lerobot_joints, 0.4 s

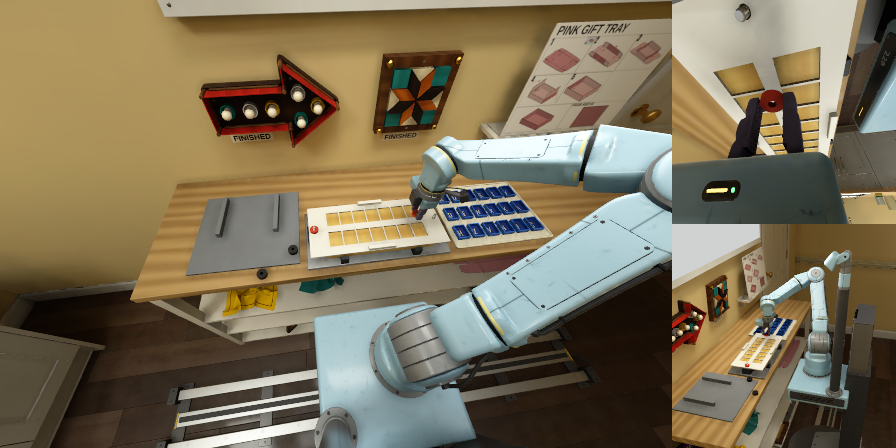R joints 81 46 87 130 -74 72 -72, 392 -123 101, -1 1 -100, -100 0 1, 25. Torso joints 495. Base. Camera 13 175 614, 59 -8 -80, -13 -99 0
{"j1.pos": 81.2, "j2.pos": 45.6, "j3.pos": 86.8, "j4.pos": 130.0, "j5.pos": -73.7, "j6.pos": 72.1, "j7.pos": -72.1, "grip.pos": 34, "t1.pos": 494.9, "forward.pos": 0.0, "left.pos": 0.0, "turn_left.pos": 0.0}

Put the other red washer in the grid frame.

{"j1.pos": 86.0, "j2.pos": 48.1, "j3.pos": 82.3, "j4.pos": 125.3, "j5.pos": -76.5, "j6.pos": 73.5, "j7.pos": -82.7, "grip.pos": 0, "t1.pos": 495.6, "forward.pos": 0.0, "left.pos": -0.2, "turn_left.pos": 0.0}
